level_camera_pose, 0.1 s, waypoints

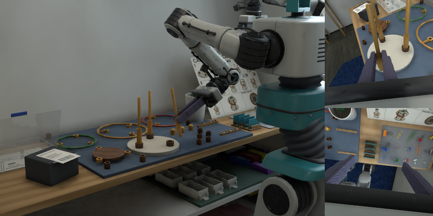R 378 248 1894, 0 100 0, 78 0 63, 128. L 59 433 1546, -75 53 -40, -41 11 91, 16. Base. Camera 552, 0 25 97, 100 0 0
R595562724500600500578500563128 L515608637425553460459511591016 B500500500

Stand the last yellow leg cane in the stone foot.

L512609634424548456454507588000
